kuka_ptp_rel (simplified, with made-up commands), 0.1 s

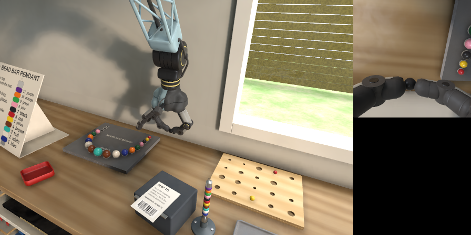R joints 5 54 11 85 -11 36 -85, 860 43 92, 12 5 -99, -8 100 4, 10, tips 0 -20 158, 30 112 167, 0 13 160, -30 110 168. Torso joints 634. Camera 277 -290 480, 79 42 -44, 48 -87 3

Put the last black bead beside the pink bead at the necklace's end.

PTP_REL {A1 -2.14, A2 0.05, A3 -0.39, A4 -0.33, A5 -0.19, A6 0.85, A7 1.86}
GRIP(0.0)
